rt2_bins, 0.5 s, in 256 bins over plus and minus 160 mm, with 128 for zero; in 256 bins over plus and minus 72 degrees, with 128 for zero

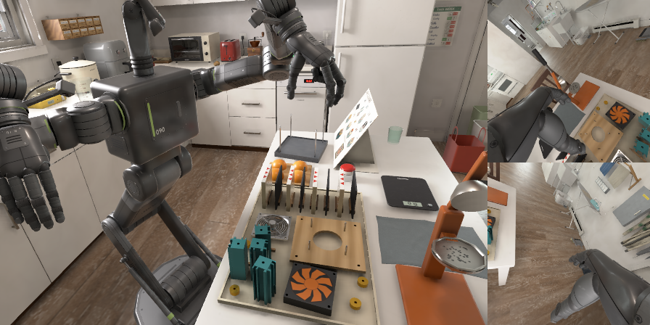R 276 -457 1159, 0 0 -100, 94 -34 0, 96, tips 15 -12 123, 21 106 124, 4 106 125, -13 107 122, -28 104 102. L 553 22 1251, -1 1 -100, -100 4 1, 87, tips 15 5 124, 24 -94 126, 6 -99 125, -10 -40 66, -21 -39 60. Base. Camera 818 -611 1452, -52 71 -47, 82 57 -6

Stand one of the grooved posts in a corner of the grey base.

0 128 128 128 128 128 128 0 128 128 128 128 128 128 128 128 128 128 128 128 128 128 128 102 98 71 128 128 94 87 128 121 128 128 133 128 129 133 128 128 128 128 128 128 128 128 128 128
